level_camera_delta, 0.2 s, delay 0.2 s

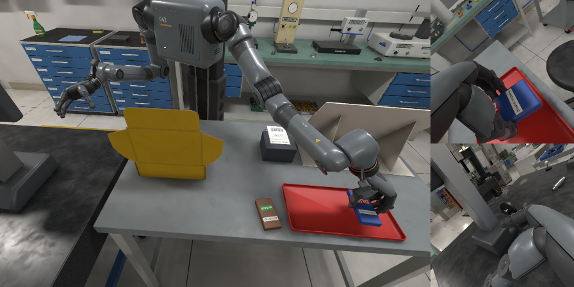R -529 424 666, 30 39 -87, -94 1 -33, 96, tips 17 -13 122, 29 104 124, 6 107 125, -18 107 122. L 454 511 315, 0 100 -5, -99 0 16, 48, tips 17 -14 124, 26 -79 124, 6 -79 124, -15 -79 121. Base. Camera 584, 2 66 75, 100 -3 0

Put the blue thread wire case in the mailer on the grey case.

R500500500t500500500i500502500r500500500 L465480516501510501485t502473494i499516497m500509498r500505499 B500500500
